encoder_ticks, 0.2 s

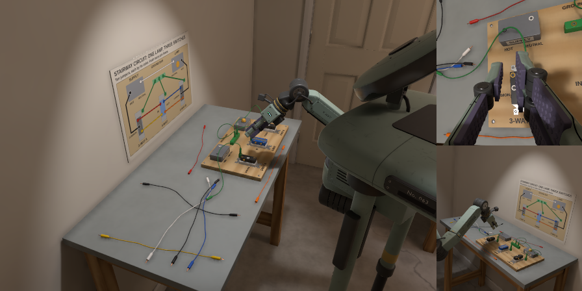R joints 76 77 -55 122 -81 84 24, 683 -39 154, 46 50 -74, 44 -85 -30, 15. Torso joints 618. Base. Camera -180 715 823, 69 -48 -54, -58 -81 -2
2907,2926,1427,3433,1131,3007,2321,15,618,0,0,2048

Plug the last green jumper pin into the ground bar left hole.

2864,3019,1427,3417,1166,3040,2499,14,618,0,0,2048
